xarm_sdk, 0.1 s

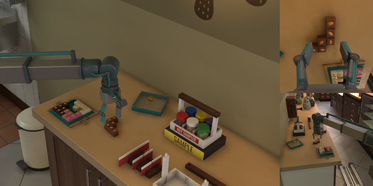R 670 540 59, 0 0 -100, -12 -99 0, 61. Base. Camera 1672 -303 1023, -59 60 -54, 70 71 2
arm.set_servo_cartesian([669.8, 540.2, 59.3, 179.9, -0.1, -6.8])
arm.set_gripper_position(537)
base.move(0.0, 0.0, 0.0)

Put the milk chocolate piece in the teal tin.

arm.set_servo_cartesian([669.7, 541.7, 37.3, 179.9, -0.1, -6.8])
